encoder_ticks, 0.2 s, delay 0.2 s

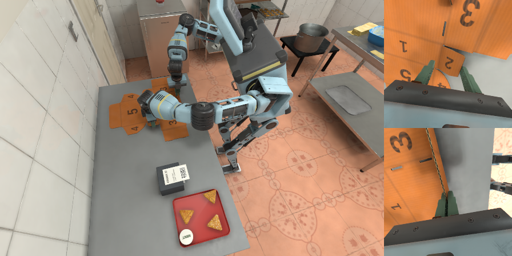R joints 133 21 -111 104 102 -72 -20, 462 -65 57, 2 -1 -100, -99 -15 -2, 3. L joints 126 23 -110 69 111 -70 50, 625 139 55, 4 -17 -98, -15 97 -18, 61. Torso joints 415. Base. Camera 476 850 911, -7 -59 -81, -99 12 -1
3563,2288,781,3234,3204,1226,1821,3,3480,2311,792,2828,3312,1250,2613,61,415,0,0,2048

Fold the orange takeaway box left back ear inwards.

3555,2285,775,3231,3197,1233,1822,0,3433,2372,813,2861,3311,1306,2577,60,415,0,0,2048
